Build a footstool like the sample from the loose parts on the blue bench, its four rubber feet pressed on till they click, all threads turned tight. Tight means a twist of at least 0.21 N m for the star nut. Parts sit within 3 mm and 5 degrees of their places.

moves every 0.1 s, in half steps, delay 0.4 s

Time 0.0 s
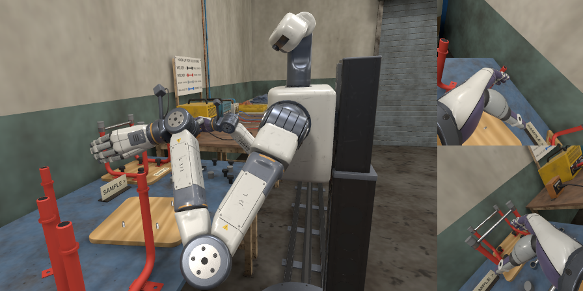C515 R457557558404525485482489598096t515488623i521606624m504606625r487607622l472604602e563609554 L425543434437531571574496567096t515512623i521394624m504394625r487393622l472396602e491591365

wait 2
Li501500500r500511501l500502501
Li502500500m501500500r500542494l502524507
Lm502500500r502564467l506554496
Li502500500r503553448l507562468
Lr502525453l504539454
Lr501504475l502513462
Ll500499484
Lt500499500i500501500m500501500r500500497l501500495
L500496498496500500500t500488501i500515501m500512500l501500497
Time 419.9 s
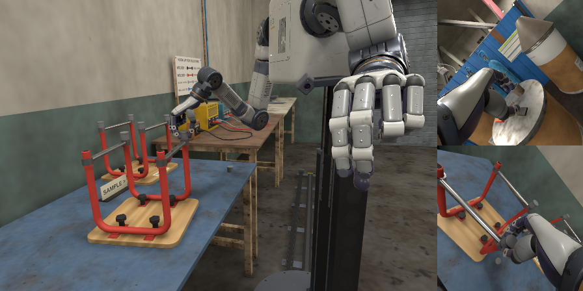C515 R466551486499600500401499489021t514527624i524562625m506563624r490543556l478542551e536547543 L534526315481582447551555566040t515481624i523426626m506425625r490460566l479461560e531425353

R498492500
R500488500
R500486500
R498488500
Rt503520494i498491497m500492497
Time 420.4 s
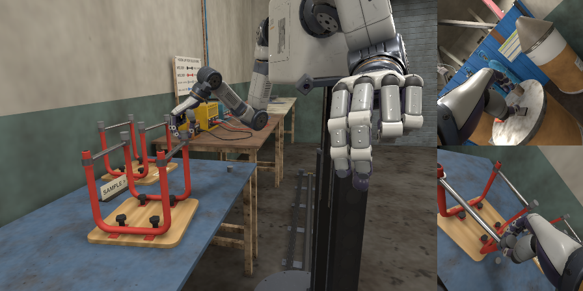C515 R466551486500600500401500489021t514527624i525562625m506563624r490543556l478542551e536547542 L534526315481582447551555566040t515481624i523426626m506425625r490460566l479461560e531425353

hold
Rt503523493i497490497m500491497
Rt503525491i497489496m500490496
R500502500t503528490i497487496m500489496
R500506500
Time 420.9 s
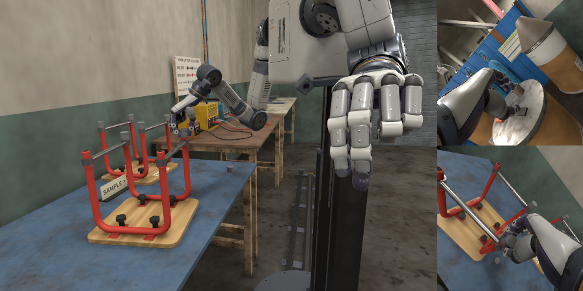C515 R466549486500600500401500489021t515527624i525563625m506563625r490543556l478542551e535547542 L534526315481582447551555566040t515481624i523426626m506425625r490460566l479461560e531425353

R500510500
R498516500t503525492i498488496m499490496
R498520500t503523492i498489496
R498520500t502521494i498490497m500491497
R500522500t503524492i498489497m500491497
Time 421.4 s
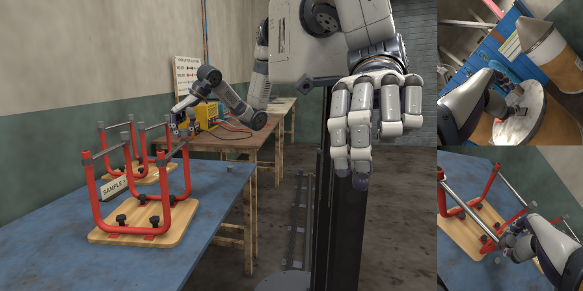C515 R466550486500600500401500489021t515527624i524563625m506564625r490543556l478542551e535547542 L534526315481582447551555566040t515481624i523426626m506425625r490460566l479461560e531425353

R500524500t503527490i498488496m500490496
R500524500t503528490
R498522500
R498516500
R500510500
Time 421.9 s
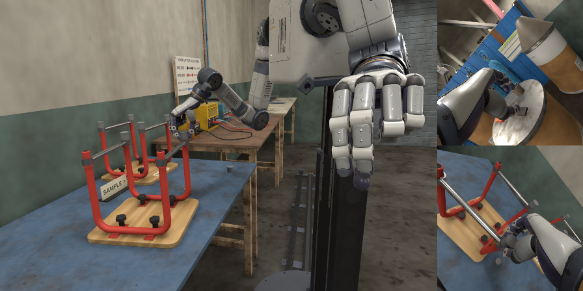C515 R466552486499600500401499489021t515527624i524563625m506563624r490543556l478542551e537547543 L535526315481582447551555566040t515481624i523426626m506425625r490460566l479461560e531425353

R500502500
R500494500
R500486500m500489496
R500482500t502524492i498489496m500490496
R500480500t502526491i498487495m500489495
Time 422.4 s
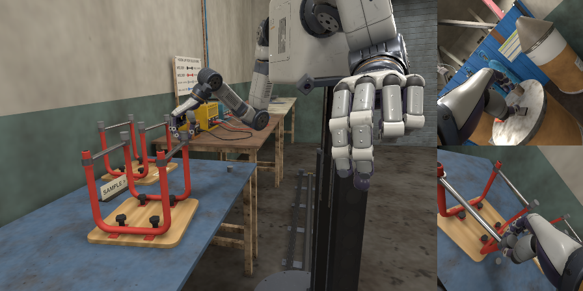C515 R466552486499600500401499489021t515527624i524562625m506563624r490543556l478542551e537547543 L534526315481582447551555566040t515481624i523426626m506425625r490460566l479461560e531425353

Rt503527490m500488494
hold
R500488500m500487494
hold
hold
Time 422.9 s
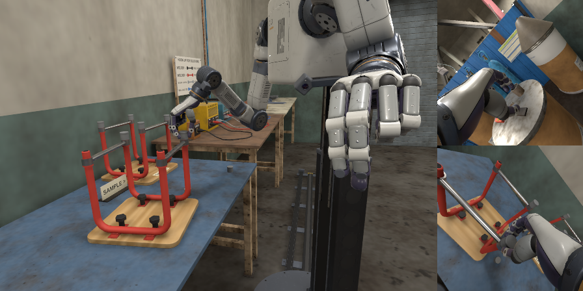C515 R466551486500600500401500489021t515527624i524563625m506563625r490543556l478542551e536547542 L534526315481582447551555566040t515481624i523426626m506425625r490460566l479461560e531425353

R502496500
R502500500t502520494i498490497m500490496
R502500498t501507499i499497499m500497499
R500498498t500499500i500501500m500501500
Rt500497500i500503500m500503500
Rt500496500i500505500m500505500
Rt500491500i500512500m500512500r500498504l500498504
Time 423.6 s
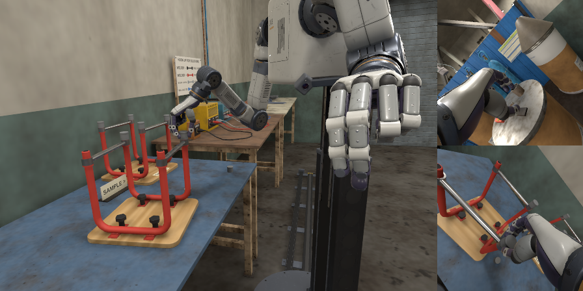C515 R466551487500600500401500489021t515527624i524563625m506563625r490543556l478542551e536547542 L534526315481582447551555566040t515481624i523426626m506425625r490460566l479461560e531425353

Rt500493500i500510500m500510500r500499504l500499503
Rt500496500m500506500r500498507l501498506
hold
Rt500501500r500500504l500500503
R500500500r500500502l500500502
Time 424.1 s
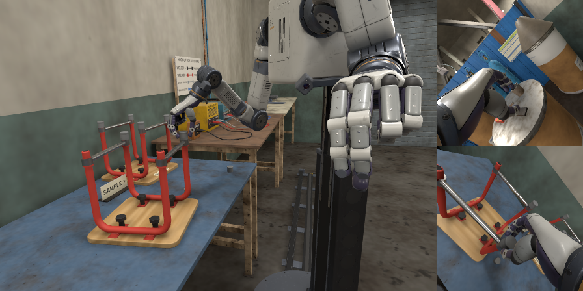C515 R465550486500600500401500489033t515521625i524569625m506570625r490542557l478541551e536547542 L534526314481582447551555566040t515481624i523426626m506425625r490460566l479461560e531425353

R500488500r500500502l500500502
R500476500
R500470500r500500502
R500472500e478496494
R500482500e484496499
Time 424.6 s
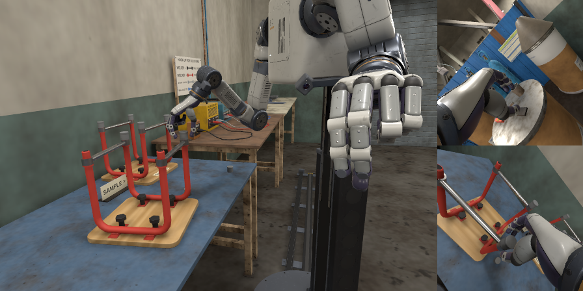C515 R466550486500600500401500489043t515518625i524576625m506576625r490541564l478540557e536547542 L534526315481582447551555566040t515481624i523426626m506425625r490460566l479461560e531425353

hold
hold
hold
R499490506500500502500t500498500i500501500m500502500
R499486516497500506500
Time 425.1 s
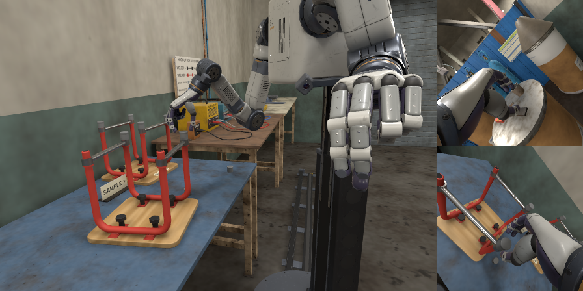C515 R466544486500600500401500489043t515518625i524576625m506576625r490541566l478539559e532546540 L534526314481582447551555566040t515481624i523426626m506425625r490460566l479461560e531425353

R495508538497500516500
R493542560496500526500i500501500
R492572572495502532500
R494588570495500530500
R495602562496500526500
R494608552496500518500e582472555
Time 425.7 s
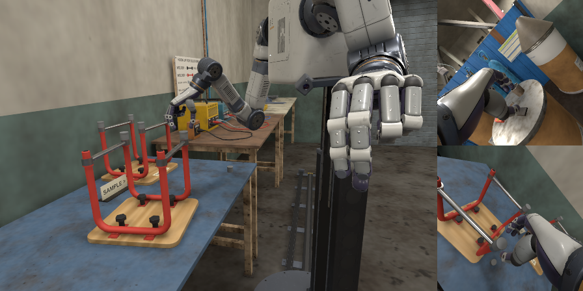C515 R464545491493600499401493489046t515516625i524577625m506578625r490541566l478539559e539546550 L534526314481582447551555567040t515481624i523426626m506425625r490460566l479461560e531425353

R497612540498502504500e544482530
R495614532501502488500
R496614524502502474500
R494610518505502466500
R495606512505502468500
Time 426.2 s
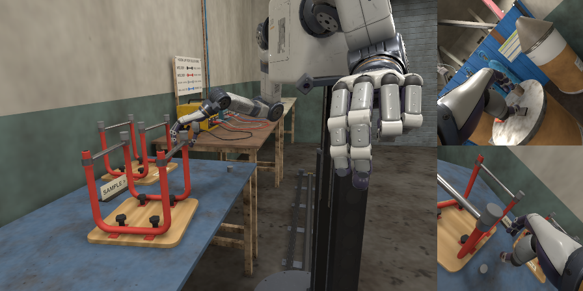C515 R462565506473596496404473490046t515516625i524577625m506578625r490541566l478539559e559541565 L534526315481582447551555566040t515481624i523426626m506425625r490460566l479461560e531425353

R495598508504502474500
R500574504503502484500
R500548502
R502522500
hold
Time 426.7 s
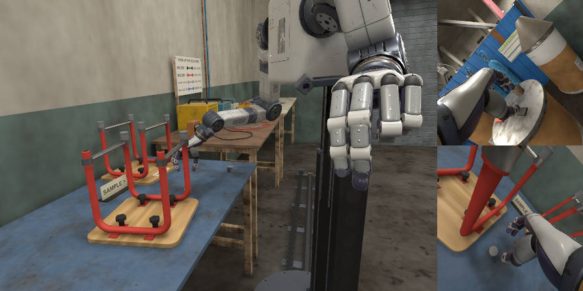C515 R462594512493600498401493491046t515516625i524577625m506578625r490541566l478539559e555541566 L534526315481582447551555566040t515481624i523426626m506425625r490460566l479461560e531425353

R500500500
hold
hold
R498510500
R498520502
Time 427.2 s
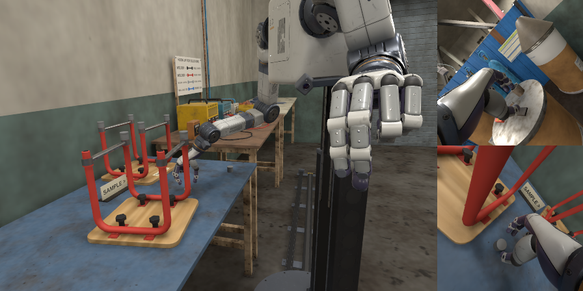C515 R462605512500600500400500492046t515516625i524577625m506578625r490541566l478539559e553542563 L534526315481582447551555566040t515481624i523426626m506425625r490460566l479461560e531425353

R498532502
R498536504
R500536502
R500530500500498500500
R500524498
R500516500
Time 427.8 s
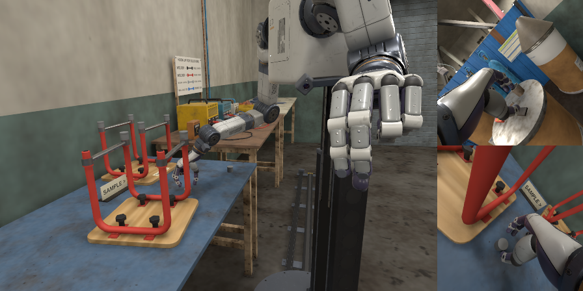C515 R462609512500600500400500492046t515516625i524577625m506578625r490541566l478539559e553543561 L534526315481582447551555566040t515481624i523426626m506425625r490460566l479461560e531425353

R500508500
hold
R500500500
Rt500506500i500495500m500495500
hold
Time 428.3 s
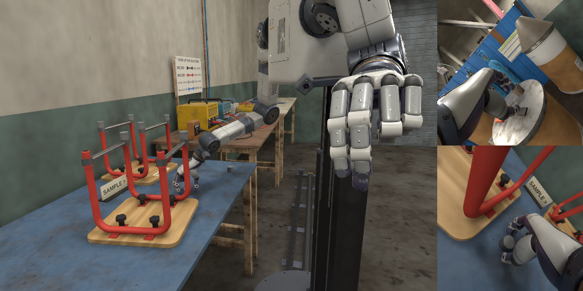C515 R461616513500600500400500491046t515516625i524577625m506578625r490541566l478539559e552544559 L534526315481582447551555566040t515481624i523426626m506425625r490460566l479461560e531425353

Ri500495500m500495500
Rt500505500i500495500m500495500
Rt500504500i500495500m500495500
Rt500505500i500495500m500495500
Rt500505500i500495500m500495500
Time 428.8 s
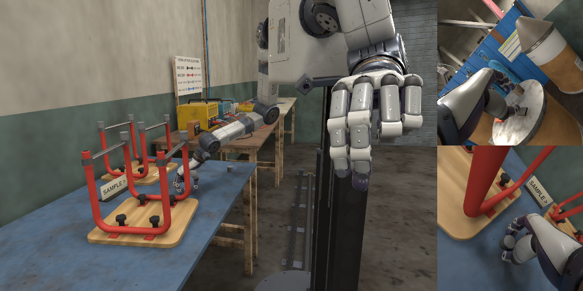C515 R461616513500600500400500491037t515521625i524573625m506574625r490541566l478539559e552544559 L534526315481582447551555566040t515481624i523426626m506425625r490460566l479461560e531425353

Rt500505500i500495500m500495500
Rt500501500i500497500m500495500
Rt500503499m500499499
Rt501508498i499497499m500498499r500500498l501500499
Rt501513497i499495499m500497498r500500497l501500497
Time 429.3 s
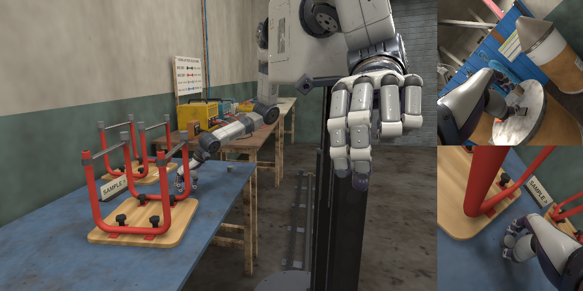C515 R461616513500600500400500491025t515526625i524567626m506567626r490541566l478539559e552544559 L534526315481582447551555566040t515481624i523426626m506425625r490460566l479461560e531425353

Rt501513497i499495498m500495498
R500490500i499493498m500494498r500500497
R500478500r500500497l500500498e497494512
R500460500l500500498e496492518
R500452500t501512497r500500497l500501498
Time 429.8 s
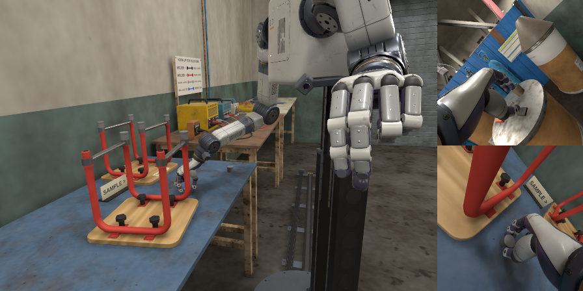C515 R461616513500600500400500491022t515528624i524565626m506565625r490541564l479539557e552544559 L534526315481582447551555566040t515481624i523426626m506425625r490460566l479461560e531425353

R500456500
R500468500r500501497l500501498
R500484500
hold
Rt502511497r500501498l500501498
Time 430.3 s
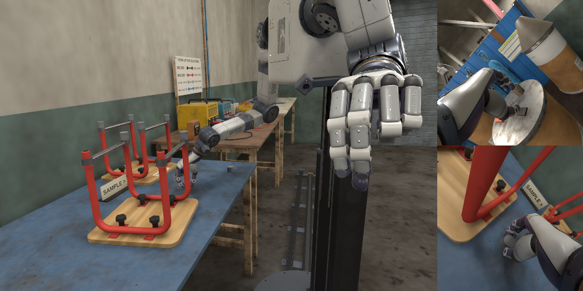C515 R461608513500600500400500491021t515529624i524564625m507564625r490540560l479540554e552543562 L534526315481582447551555566040t515481624i523426626m506425625r490460566l479461560e531425353

hold
hold
R498484498r499501499
R494466495500498504500
R483440488497496510500
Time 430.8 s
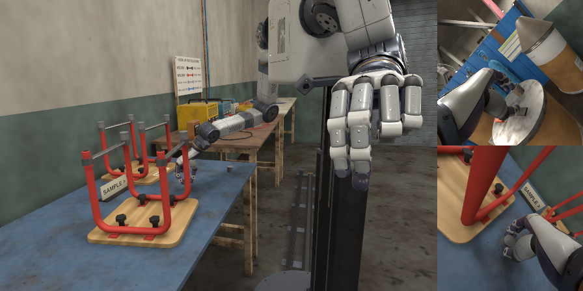C515 R462605513500600500400500491020t515529624i524564625m507564625r490542557l478541552e552542564 L534526315481582447551555566040t515481624i523426626m506425625r490460566l479461560e531425353

R471422481492492517500
R457410468490488525500
R445410459487486531500
R438412454487484531500
R436416452489484531500e458498496
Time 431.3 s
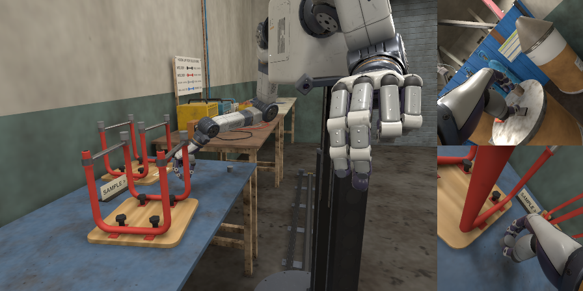C515 R458595511494600497401493488020t515529624i524564625m507564625r490543556l478542551e551541565 L534526315481582447551555566040t515481624i523426626m506425625r490460566l479461560e531425353

R432418448491486529500e449500490
R432422446492488525500
R433424442494488518500
R433424438495488512500
R431424434498490504500
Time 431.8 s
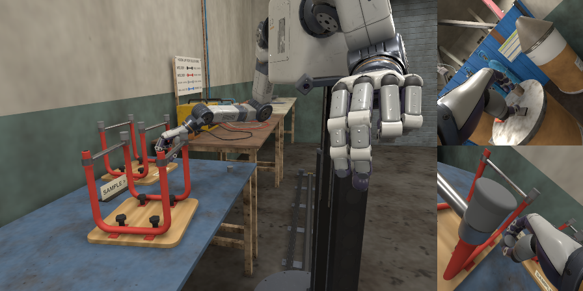C515 R442572499469594486409466478020t515529624i524564625m507564625r490543556l478542551e542541565 L534526315481582447551555566040t515481624i523426626m506425625r490460566l479461560e531425353

R432428430500494496500
R432430424503496488500
R435434418506498482500
R438440410508502479500
R440446402510506475500e389438396
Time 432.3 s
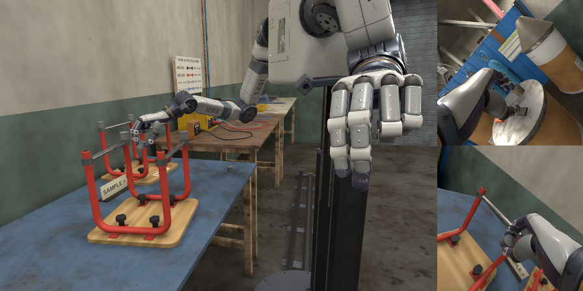C515 R426555484463591480414458471020t515529624i524564625m507564625r490543556l478542551e526540558 L534526315481582447551555566040t515481624i523426626m506425625r490460566l479461560e531425353

R445454397510510473500e384410404
R447458397512514473500e394396398
R451466399514516473500e420396379
R460474404516516475500e443396375
R472486425514512483500e462408406
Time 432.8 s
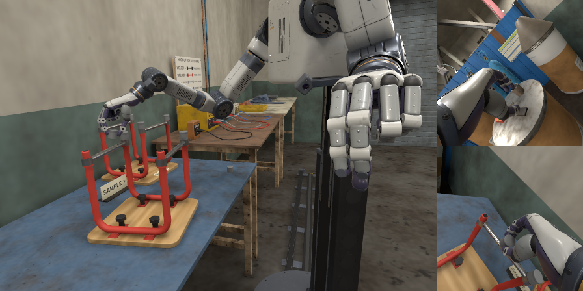C515 R410540462480597486407476471020t515529624i524564625m507564625r490543556l478542551e498530536 L534526315481582447551555566040t515481624i523426626m506425625r490460566l479461560e531425353

R482494452509510491500e477432442
R492500479e488464475
R496500496500502498500e497488492
hold
hold
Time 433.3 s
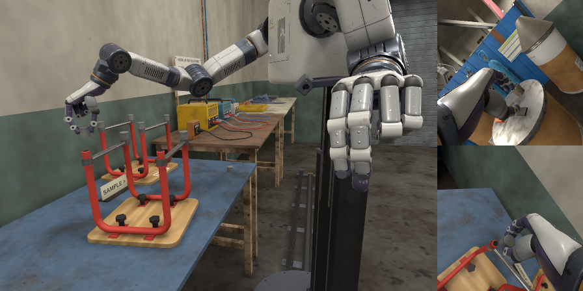C515 R401534440499600500402499481020t515529624i524564625m507564625r490543556l478542551e479504509 L534526314481582447551555567040t515481624i523426626m506425625r490460566l479461560e531425353

hold
R500510498
R502520500e499502510
R502532502e499502514
R500538502498498502500e497502516
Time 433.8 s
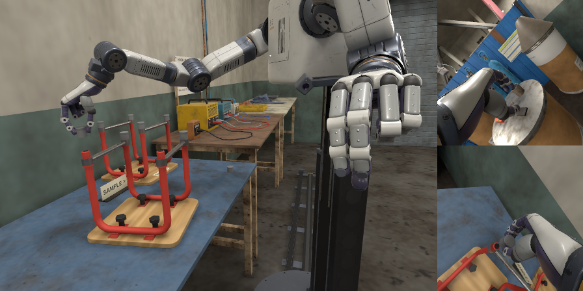C515 R400534438500600500402500482020t515529624i524564625m507564625r490543556l478542551e478500505 L534526315481582447551555566040t515481624i523426626m506425625r490460566l479461560e531425353

R500536500e499504512
R500528500t500511497e497502510
R500518500500494500500
R500510500500488500500
R500508500500478500500
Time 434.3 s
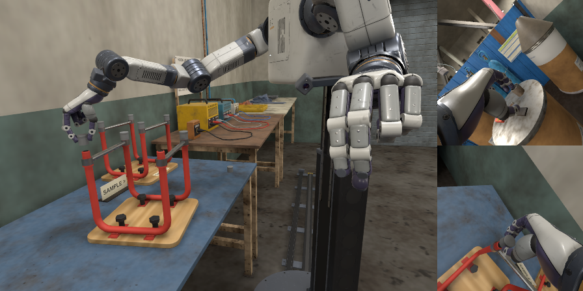C515 R400541439500600500402500482020t515529624i524564625m507564625r490543556l478542551e477500508 L534526315481582447551555566040t515481624i523426626m506425625r490460566l479461560e531425353

R500506500500470500500
R500506502500466500500
R500506500498466500500
R500506500498466500500
R500506500500466500500
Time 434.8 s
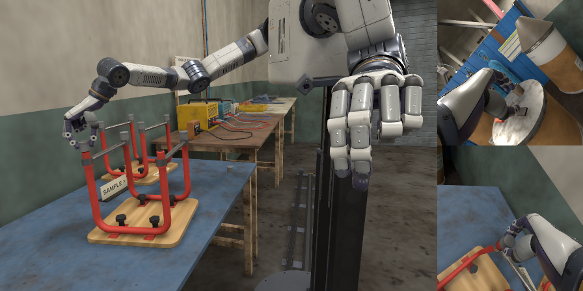C515 R400544438500600500404500471021t514528624i524565625m507565625r490543556l478542551e477501509 L534526314481582447551555566040t515481624i523426626m506425625r490460566l479461560e531425353

R500504500500470500500
R498502500500478500500
R498500500500488500500
R500500500
Rt502512497m499494498
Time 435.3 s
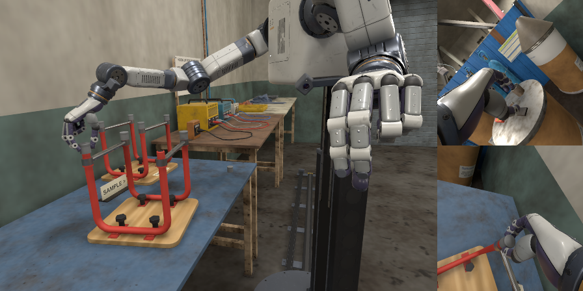C515 R400546438500600500417500444022t514528624i524565625m507565625r490543556l478542551e476502513 L534526315481582447551555566040t515481624i523426626m506425625r490460566l479461560e531425353

hold
hold
R500506500t503519494i499491497m500491496
R500512500t504527491i498487496m500488495
R500518500i498486496
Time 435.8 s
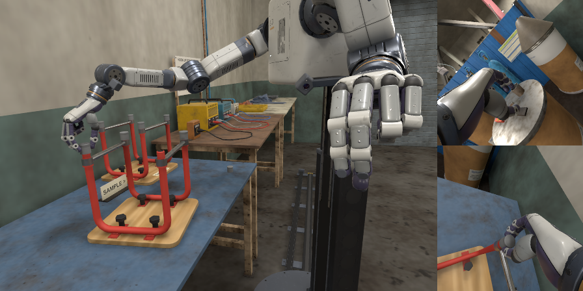C515 R400546438500600500422500438022t514528624i524565625m506565625r490543556l478542551e476501513 L534526315481582447551555566040t515481624i523426626m506425625r490460566l479461560e531425353

R500522500t503527490
R500524500
R500524500i497486495
R500528500
R500530500
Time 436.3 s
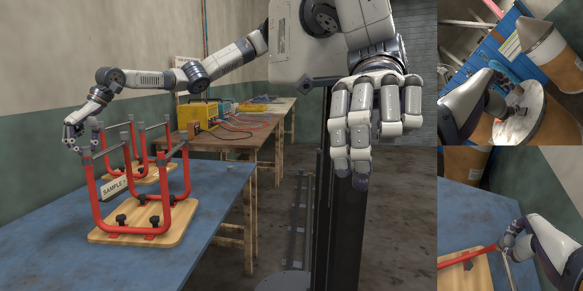C515 R400549438500600500422500438021t515529624i525565625m506564625r490543556l478542551e477502513 L534526315481582447551555566040t515481624i523426626m506425625r490460566l479461560e531425353

R500530500
hold
R500522502
R500516502
R500508502
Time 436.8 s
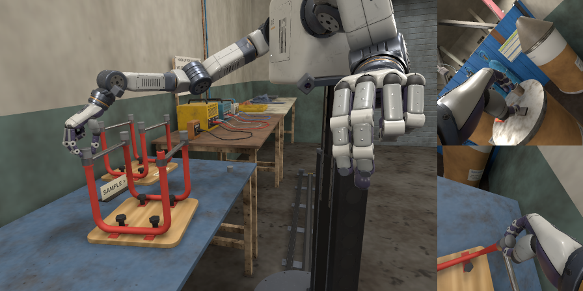C515 R400550438499600499422498438021t514528624i524563625m506564624r490543556l478542551e477503512 L535526315481582447551555566040t515481624i523426626m506425625r490460566l479461560e531425353

R500502502
R500496502
R500492502
hold
hold
R500498500
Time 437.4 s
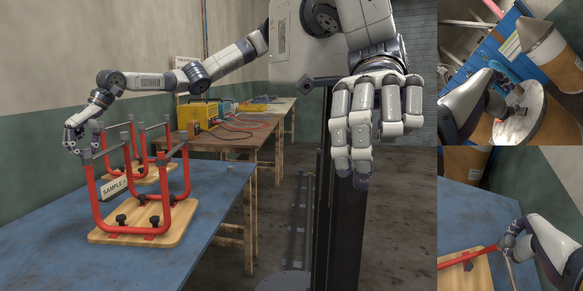C515 R400550438499600499422499438021t515528624i524563625m506564624r490543556l478542551e477503512 L534526315481582447551555566040t515481624i523426626m506425625r490460566l479461560e531425353

R500500500t502521493i498490497m500491496
Rt501507498i499497499m500497499
Rt500499500i500501500m500501500
Rt500497500i500503500m500503500
Rt500495500i500505500m500505500
Rt500491500i500511500m500511500r500500503l500498504
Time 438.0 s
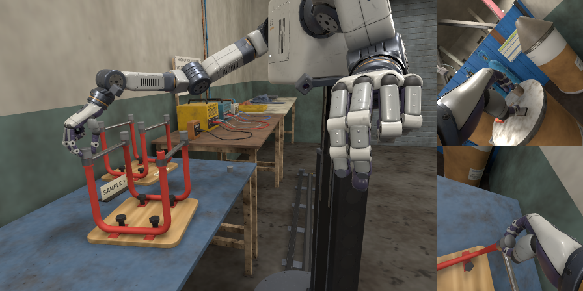C515 R400550438500600500422500438021t515528624i524564625m506564625r490543556l478542551e477503513 L534526315481582447551555566040t515481624i523426626m506425625r490460566l479461560e531425353

R500502500i500509500r500499504l500499503
Rt500496500m500506500r500498507l501498506
Ri500501500r500499504l501500503
Rr500501503l500500503
R500498500r500500502l500500502
R502488500r500500502
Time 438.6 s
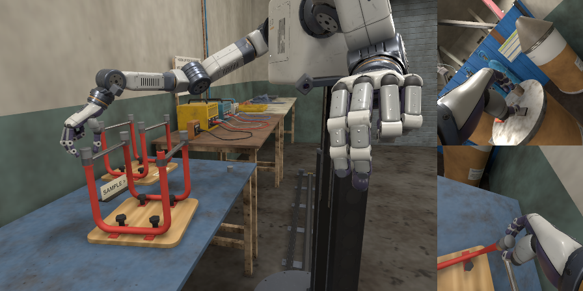C515 R400550438500600500422500438041t515518624i524574625m506574625r490542559l478540554e477503512 L534526315481582447551555566040t515481624i523426626m506425625r490460566l479461560e531425353

R500476500
R500470502r500500501l501500501
R500470500r500499501
R500480500e494488505
Rr500499501
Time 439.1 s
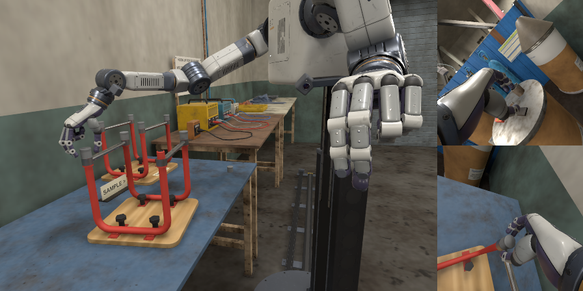C515 R400548438500600500422500438043t515518624i524575625m506576625r490541564l478540558e477502513 L534526315481582447551555566040t515481624i523426626m506425625r490460566l479461560e531425353

Rl500499501
hold
hold
R502488502498498500500t500499500i500502500m500502500
R505470508496494500500
